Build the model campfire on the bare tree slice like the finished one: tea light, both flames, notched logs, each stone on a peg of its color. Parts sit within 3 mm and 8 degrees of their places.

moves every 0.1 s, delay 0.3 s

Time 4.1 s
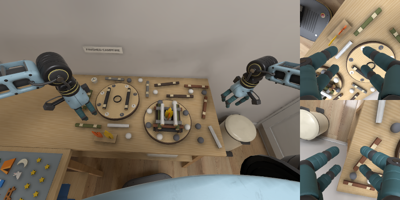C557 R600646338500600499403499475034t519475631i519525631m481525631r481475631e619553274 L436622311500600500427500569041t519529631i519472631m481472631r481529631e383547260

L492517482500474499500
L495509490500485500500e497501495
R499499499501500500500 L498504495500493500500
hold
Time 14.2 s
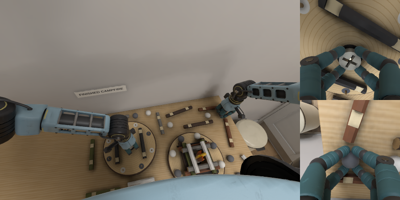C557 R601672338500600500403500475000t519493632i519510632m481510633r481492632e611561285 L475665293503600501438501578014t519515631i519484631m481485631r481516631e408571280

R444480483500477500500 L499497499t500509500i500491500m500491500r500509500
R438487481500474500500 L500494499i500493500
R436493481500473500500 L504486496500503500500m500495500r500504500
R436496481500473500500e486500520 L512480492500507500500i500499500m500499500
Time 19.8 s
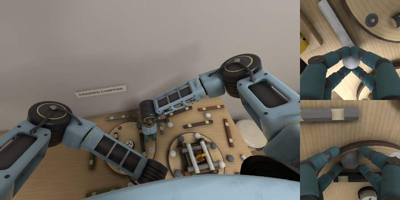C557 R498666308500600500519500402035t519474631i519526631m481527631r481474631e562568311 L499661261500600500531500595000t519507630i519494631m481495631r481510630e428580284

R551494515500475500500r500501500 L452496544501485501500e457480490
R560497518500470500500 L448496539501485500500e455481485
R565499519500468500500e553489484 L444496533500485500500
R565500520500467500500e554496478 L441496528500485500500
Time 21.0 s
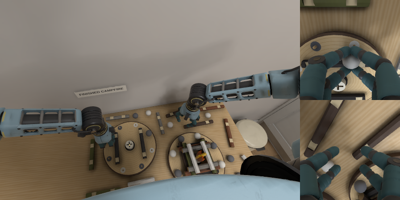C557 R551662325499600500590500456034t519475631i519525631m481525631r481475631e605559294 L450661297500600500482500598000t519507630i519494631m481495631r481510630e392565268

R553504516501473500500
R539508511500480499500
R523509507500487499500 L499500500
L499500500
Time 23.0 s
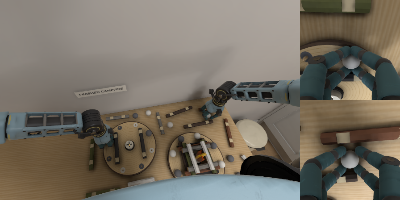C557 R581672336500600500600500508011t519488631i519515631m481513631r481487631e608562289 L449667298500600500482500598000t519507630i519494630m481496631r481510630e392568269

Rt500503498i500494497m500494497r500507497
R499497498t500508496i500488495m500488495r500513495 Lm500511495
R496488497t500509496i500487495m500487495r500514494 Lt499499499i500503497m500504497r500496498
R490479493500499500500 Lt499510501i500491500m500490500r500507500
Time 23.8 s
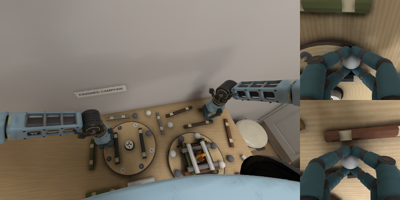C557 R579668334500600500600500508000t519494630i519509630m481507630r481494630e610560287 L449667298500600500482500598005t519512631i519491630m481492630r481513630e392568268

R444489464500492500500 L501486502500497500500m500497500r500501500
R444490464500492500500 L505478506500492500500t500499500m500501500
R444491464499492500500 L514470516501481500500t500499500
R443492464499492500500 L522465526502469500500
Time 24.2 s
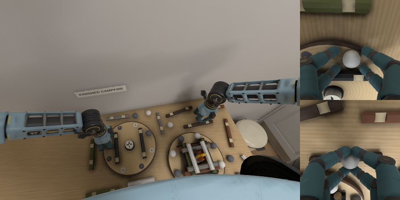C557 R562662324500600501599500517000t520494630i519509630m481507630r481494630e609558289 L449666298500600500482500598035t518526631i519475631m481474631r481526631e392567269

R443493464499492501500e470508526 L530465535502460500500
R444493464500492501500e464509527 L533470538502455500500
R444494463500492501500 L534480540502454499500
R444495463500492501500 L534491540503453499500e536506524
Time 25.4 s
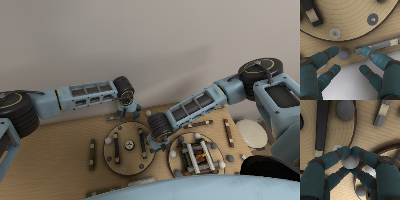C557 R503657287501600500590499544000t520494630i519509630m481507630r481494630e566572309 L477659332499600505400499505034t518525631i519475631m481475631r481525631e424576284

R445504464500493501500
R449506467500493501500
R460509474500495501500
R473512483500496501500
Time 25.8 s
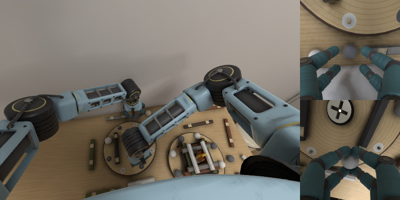C557 R483658275501600500585500553000t520494630i519509630m481507630r481494630e544578307 L479665335499600506400499492034t518525631i519475631m481475631r481525631e428578284

R487509491
hold
R500501499
hold
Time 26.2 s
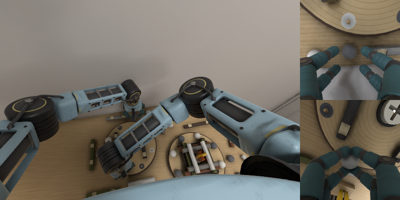C557 R470662266501600500581500558000t520494630i519509630m481507630r481494630e533582301 L479665335499600507400499492034t518525631i519475631m481475631r481525631e428578284

hold
hold
hold
R501500500 L501499500
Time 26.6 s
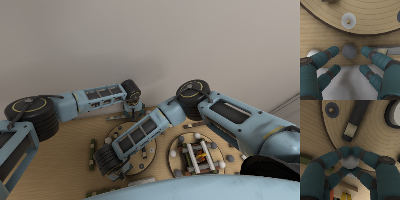C557 R470662266500600500581500558000t520494630i519509630m481507630r481494630e533583301 L479665335499600507400499492034t518525631i519475631m481475631r481525631e428578284

hold
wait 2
R501505499 L501507499t500495500i500505500m500505500r500495500
R500509499 L501515498
R500511499 L501519498t500495500i500505500m500505500r500495500
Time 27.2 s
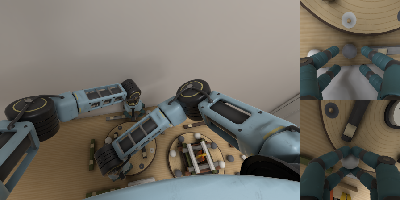C557 R470662266500600500581500558000t520494630i519509630m481507630r481494630e533583301 L479665335498600507400499492034t518525631i519475631m481475631r481525631e428578284

R500509499 L500516499t500495500i500505500m500505500r500495500
R501506499 L500510499t500495500i500505500m500505500r500495500
Lt500495500i500505500m500505500r500495500
Lt500495500i500505500m500505500r500495500
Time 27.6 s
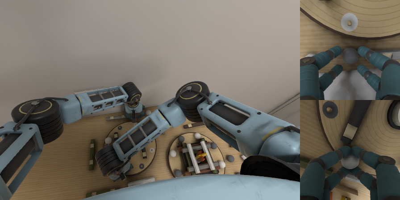C557 R470666266500600500581500558000t520494630i519509630m481507630r481494630e532584300 L480670335499600507400499492023t518519631i519480631m481480631r481520631e431581283

Lt500495500i500505500m500505500r500495500
Lt500495500i500505500m500505500r500495500
Lt500499500i500505500m500501500r500495500
Li500505500r500495500
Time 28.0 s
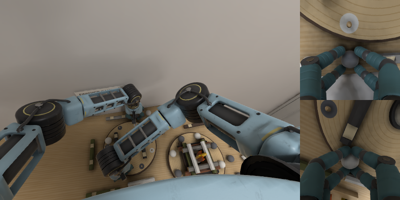C557 R470667266500600500581500558000t520494630i519509630m481507630r481494630e533584300 L480671335498600507400499492011t518513631i519486631m481486631r481514631e432582283

Li500501500m500499500r500495500
Lr500494500
Ri500492497m500492496 Lr500494499
Rt499500499i500497498m500498498r500502498 Lt500496498i500507497m500507497r500494497
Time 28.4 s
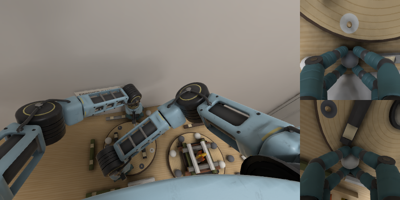C557 R470666266500600500581500558000t520494630i519509630m481507630r481494630e533584300 L480671335499600507400499492007t519513632i519489632m481486632r481511632e432582283

Rt499489501i500508500m500509500r500490500 Lt500492497i500512495m500512495r500490494
Rt499482501i500515501m500517501r500482501 Lt500492497i500514494m500514495r500489494
Rt499482501i500516501m500518501r500482501 Li500512495m500511496
Rt500488500i500512501r500486501
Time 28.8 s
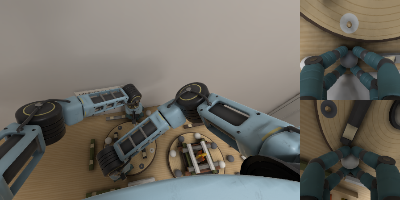C557 R470666266500600500581500558002t519491630i519510630m481508630r481492630e533584300 L480671335499600507400499492003t519510630i519491631m481489630r481507631e432582283

Rt500496500i500505500m500506500r500494500
Rr500499500
Rt500501500
hold
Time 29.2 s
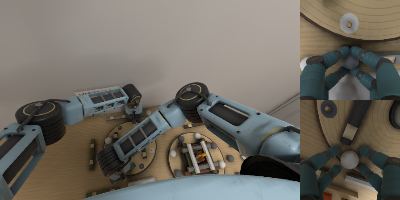C557 R470666266500600500581500558035t519474631i519525631m481525631r481474631e533584300 L480671335499600507400499492000t519508630i519493630m481492630r481506630e432582283

R500499499
R500497499
R500493499 L500497499
R501483500 L500488498500501500500
R502471500 L498477495500503500500
R506456502 L493468485499511500500
R512447505 L487464472499520500500
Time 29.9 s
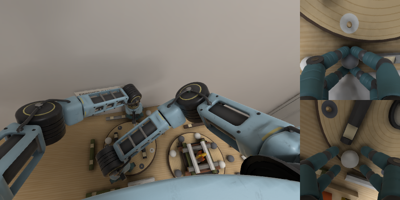C557 R470665266500600500581500558034t519475631i519525631m481525631r481475631e533583301 L480671335499600507400499492000t519508630i519493630m481492630r481506630e431581283

R527451512500501499500 L481469458498530500500
R541462518 L476477449498537500500e450478488
R553476523500502499500 L474485443498541500500e453480484
R559484526 L474490442498542500500
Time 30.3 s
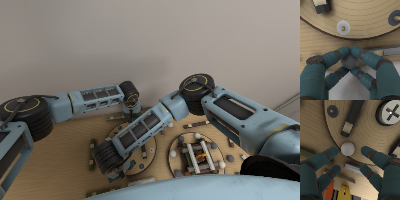C557 R472650267499600500581501558034t519475631i519525631m481525631r481475631e538576306 L477660329500600507400499508000t519508630i519493630m481492630r481506630e418575283

R562489527500502499500 L474494441499542500500
R563490528500502499500 L473498440499543500500
R563491528500502499500 L473503440499543500500
R563491528500502499500 L473507441499542500500e471490475
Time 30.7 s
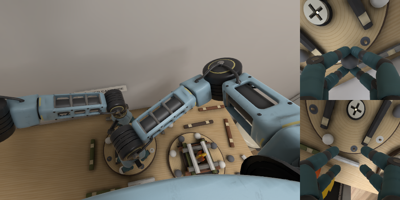C557 R490642275499600500582501557034t519475631i519525631m481525631r481475631e558569312 L468655310503600506415499553000t519508630i519493630m481492630r481506630e402568276

R563491528500502499500 L475511445499540500500
R563491527500502499500 L478512451500536500500
R563492527500502499500 L484515463500527500500
R563493527500502499500 L489515475500517500500
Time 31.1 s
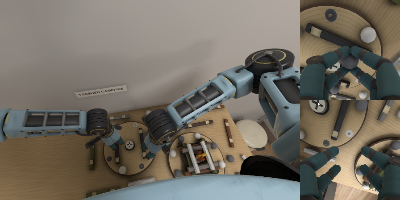C557 R511638286499600500584501555034t519475631i519525631m481525631r481475631e585561308 L459656290505600504451499587000t519508630i519493630m481492630r481506630e390565267

R564495527500502499500 L495511487
R564497526500502499500 L498505494499503500500
R565500524500503499500
R565503523500503499500
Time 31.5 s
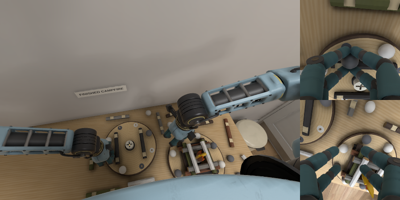C557 R532635296499600500585501553034t519475631i519525631m481525631r481475631e608555292 L453661279507600502480499598000t519508630i519493630m481492630r481506630e387566262

R566508521500503499500
R565513519501503499500
R563521514501504499500
R561528509501505499500
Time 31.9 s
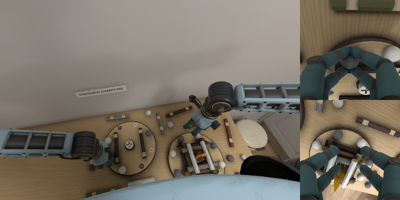C557 R554636304499600500586501550034t519475631i519525631m481525631r481475631e620553271 L453662278507600502481500598000t519508630i519493630m481492630r481506630e386566262

R558534498500505499500
R553537487500505499500
R546535470500504499500
R538530457501503499500
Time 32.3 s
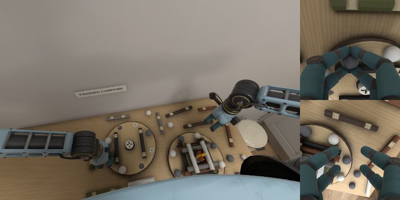C557 R575643309499600500589501546034t519475631i519525631m481525631r481475631e624553259 L453662278507600502481500598000t519508630i519493630m481492630r481506630e386566262

R529523445501502499500
R521516438
R514511434 L499500499
R510508433e496479468
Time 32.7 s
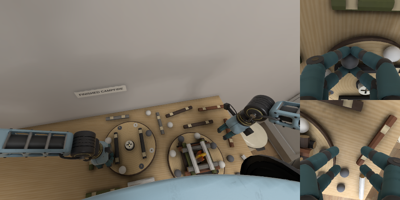C557 R591655299499600500591501542034t519475631i519525631m481525631r481475631e625551248 L452662278507600502481500598000t519508630i519493630m481492630r481506630e386566262

R508508433
R507509438
R506513452
R504515468
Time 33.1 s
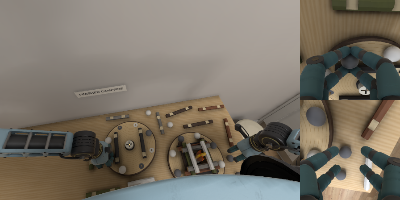C557 R596660277500600501591500541034t519475631i519525631m481525631r481475631e624544236 L452662278507600502481500598000t519508630i519493630m481492630r481506630e386566263

R502512483
hold
hold
hold
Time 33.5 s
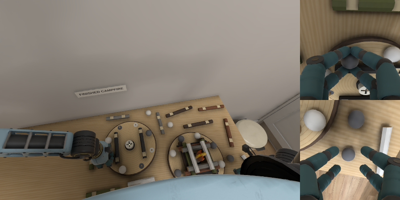C557 R599664262500600501591500541034t519475631i519525631m481525631r481475631e623543233 L452662278507600502481500598000t519508630i519493630m481492630r481506630e386566263

hold
hold
hold
R499500499
hold
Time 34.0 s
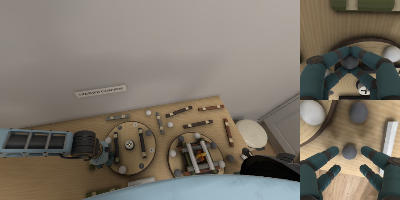C557 R598665261500600500591500541034t519475631i519525631m481525631r481475631e623543233 L452662278507600502481500598000t519508630i519493630m481492630r481506630e386566263

hold
R499499500
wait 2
R499507499t500504500i500496500m500496500r500505500 L499505499
R499515500e504510518 L499511499
R499519500t500504500i500496500m500496500r500505500e504514525 L499513499
R499517500t500504500i500496500m500496500r500505500e504510523 L500511499
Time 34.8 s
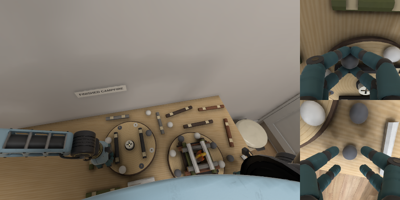C557 R598666261500600500591500541033t519475631i519525631m481525631r481476631e624544233 L452663278507600502481500598000t519508630i519493630m481492630r481506630e386566263

Rt500504500i500496500m500496500r500505500 L500507499
R500504499t500504500i500496500m500496500r500505500 L500503499
Rt500504500i500496500m500496500r500505500
Rt500504500i500496500m500496500r500505500
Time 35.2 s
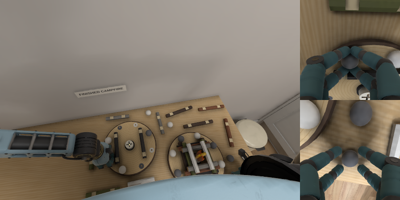C557 R598671261500600500591500541023t519481631i519520631m481520631r481482631e625548240 L452667278507600501481500598000t519508630i519493630m481492630r481506630e387568263

R499500499t500504500i500496500m500496500r500505500
Rt500504500i500496500m500496500r500505500
Rt500504500i500496500m500496500r500505500
Rt500504500i500496500m500496500r500505500
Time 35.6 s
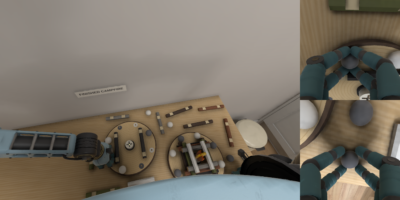C557 R598672261500600500591500541013t519486631i519515631m481515631r481488631e625548241 L452667278507600502481500598000t519508630i519493630m481492630r481506630e388568263

Rt500499500i500496500m500501500r500501500
R499497500t500501500i500499500m500499500r500502500
R497489503500501500500t500504498i500495498m500493497r500507497 Lt500500499i500504498m500503499r500496498
R493479509500502500500t500508497i500491496m500488496r500511495e499485497 Lt500507501i500494500m500494500r500506500
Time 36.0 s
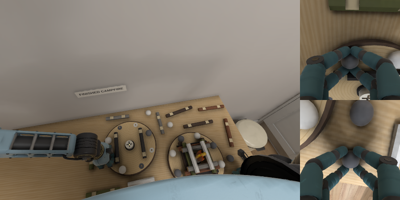C557 R598672261500600500591500541008t519488631i519512631m481513631r481491632e625548241 L452667278507600502481500598000t519508630i519493630m481492630r481506630e388568263

R485471522500504499500i500490495m500488495r500511494e499487499 Lt500512501i500487501m500489501r500513501
R475468535500506500500t500506498i500490496r500510495e499495504 Lt499512502i500486502m500488502r500514501
R469468545500508500500e500503509 L499498500t499511501i500488501m500490501r500512500
R465470548500508500500e501510516 L499495499t499508501i500495500m500496500r500505500
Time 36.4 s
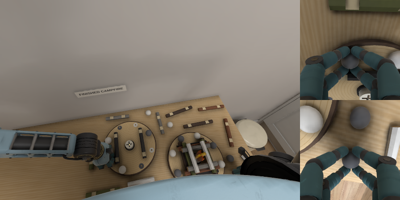C557 R596666264500600500592500540001t519492630i519510630m481509630r481494630e624544240 L452667278507600502481500598008t519512630i519488630m481487630r481511630e387568264

R463471548500507500500t499505498e501514522 L499488497t500506501i500499500m500499500r500501500
R461471547500506500500m500492497 L499482492t500500501
R460472545501506500500 L499482477500501501500t500497500e489500484
R458472543501506500500 L498487460500502503500e487509476
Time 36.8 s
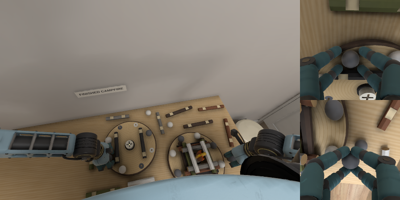C557 R585656280500600500595500531000t519492630i519509630m481509630r481494630e625546244 L452665278507600502481500598029t518524631i519478631m481479631r481522631e387567263

R456473541501505500500 L498494448499502503500e490515474
R453474538500504500500 L497500443499502503500e491519470
R449476535 L497505443499501503500
R445479530500502500500 L498508448499501503500e496521474
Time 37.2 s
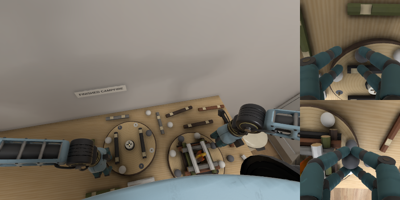C557 R571646296500600500597500524000t519493630i519509630m481509630r481494630e624552258 L452660267504600501483499598026t518521631i519479631m481479631r481521631e383569256

R441484520501503501500 L498511460499501503500e499519479
R437489509501505501500 L499512473
R436496495501508501500 L499509485
R437503484500510500500e457517549
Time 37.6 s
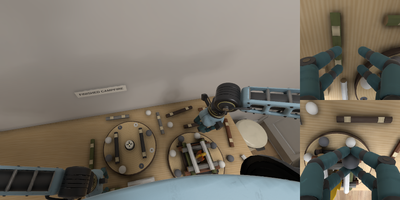C557 R552639307501600500598499521000t519493630i519509630m481509630r481494630e617557277 L451662249501600500484500599025t518521631i519479631m481479631r481521631e381575247

R440508474500511500500e455519543
R444512468500511501500e452522536
R447515462500512501500e451525530
R449517459500512501500
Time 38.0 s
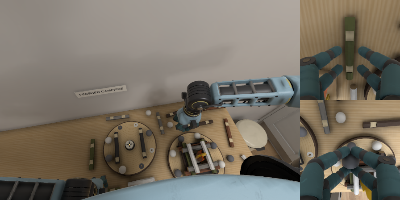C557 R531639304501600500599499511000t519493630i519509630m481509630r481494630e603563295 L451665246500600500484500599025t518521631i519479631m481479631r481521631e382578245

R451517457500513501500
R452518457500513501500
R453518457500513501500
R454519457500513501500e441529501
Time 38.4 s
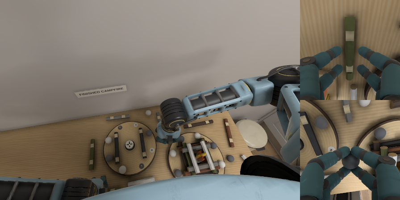C557 R512644290501600500600499496000t519493630i519509630m481509630r481494630e585572304 L451665246500600500485500599025t518521631i519479631m481479631r481521631e382578245

R458525461500511501500e446527496
R464531467500510501500
R477533478
R489529488
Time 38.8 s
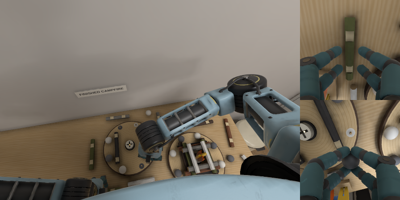C557 R496652276501600500598499481000t519493630i519509630m481509630r481494630e565583306 L451665246500600500485500599025t518521631i519479631m481479631r481521631e382578245

R498519495501501501500
hold
hold
hold
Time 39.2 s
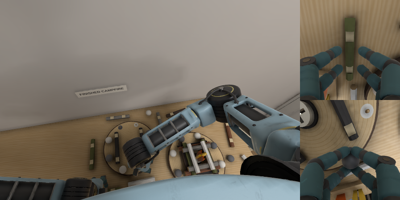C557 R490662270501600500597499476000t519493630i519509630m481509630r481494630e557590302 L451665246500600500485500599025t518521631i519479631m481479631r481521631e382578245

hold
hold
hold
R502500500
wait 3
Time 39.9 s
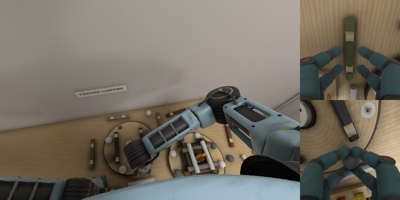C557 R490662270500600501597500475000t519493630i519509630m481509630r481494630e557590302 L451665246500600500485500599025t518521631i519479631m481479631r481521631e382578245

R501504499
R500509499
R500511499
R500510499
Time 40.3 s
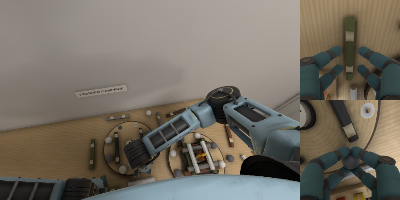C557 R490663271500600501597500475000t519493630i519509630m481509630r481494630e557590302 L451665246500600500485500599025t518521631i519479631m481479631r481521631e382578245

hold
hold
hold
hold
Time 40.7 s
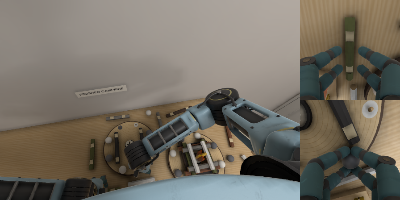C557 R490666270500600501597500475000t519493630i519509630m481509630r481494630e557591301 L451665246500600500485500599025t518521631i519479631m481479631r481521631e382578245

Rt500502499i500494497m500494497r500507497
Rt500494501i500502500m500503500r500497500
R501499500t500486501i500512501m500513501r500485501
Rt499484501i500516501m500516501r500481501
R501497499t499486501i500516501m500516501r500481501
R501495499t500493500i500509500m500508500r500490500
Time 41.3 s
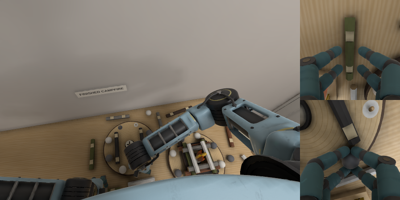C557 R490666270500600501597500475004t519490630i519510630m481510630r481493630e557591301 L451665246500600500485500599025t518521631i519479631m481479631r481521631e382578245

R504488502500501500500t500498500i500503500m500503500r500497500
R509482506500502500500
R521476516500505500500
R534473524500507500500m500499500
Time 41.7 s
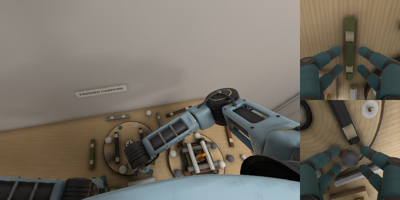C557 R490665270500600501597500475035t518474631i519526631m481526631r481474631e557591301 L451665246500600500485500599025t518521631i519479631m481479631r481521631e382578245

R544472532500510500500
R549472534500511500500
R552473534500513499500
R553474534500514499500
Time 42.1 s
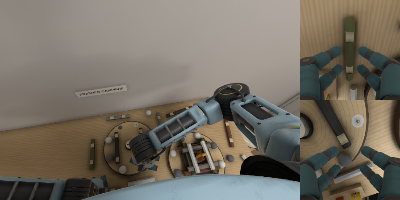C557 R498657276500600501595500470035t518475631i519526631m481525631r481475631e570584304 L451665246500600500485500599025t518521631i519479631m481479631r481521631e382578245

R555477532500515499500
R556479530500517500500
R559481526500519500500
R561484523500522499500
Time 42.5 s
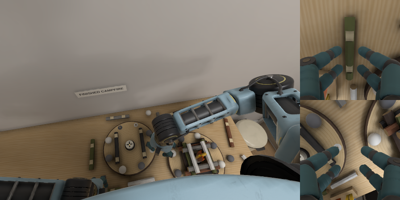C557 R515648288500600501589500455035t518475631i519526631m481525631r481475631e591574300 L451665246500600500485500599025t518521631i519479631m481479631r481521631e382578245

R564489516500525499500
R565495510500528499500
R565502501500531499500
R565508493500533500500
